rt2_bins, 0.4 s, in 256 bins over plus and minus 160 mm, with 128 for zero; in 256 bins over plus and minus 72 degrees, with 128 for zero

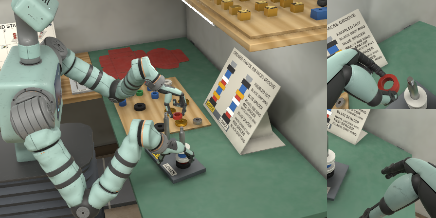R 440 -221 967, 0 35 -94, 100 0 0, 81, tips 13 -10 103, 18 89 104, 3 90 105. L 489 -14 1013, 5 -37 -93, -99 -13 0, 20, tips 13 -16 104, 13 -58 105, 6 -38 53. Base. Camera 293 -1304 1765, 10 87 -49, 99 -15 -6

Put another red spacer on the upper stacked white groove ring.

0 128 128 128 128 128 128 0 128 128 128 128 128 128 128 128 128 132 103 125 127 128 128 242 128 128 128 128 128 128 128 128 128 128 128 128
